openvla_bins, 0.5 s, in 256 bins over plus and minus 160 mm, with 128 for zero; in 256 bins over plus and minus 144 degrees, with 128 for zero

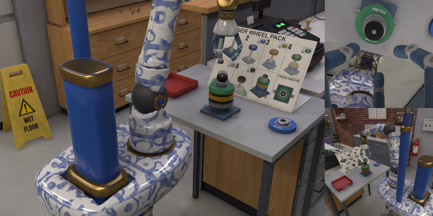R 233 -189 1427, 1 90 44, 55 37 -75, 54, tips 0 -40 146, 28 16 146, -28 16 146. Base. Camera 726, -2 -89 -45

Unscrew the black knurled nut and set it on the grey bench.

127 138 151 129 156 142 103 128 131 128 128 128 127 128 129 127 128 128 128
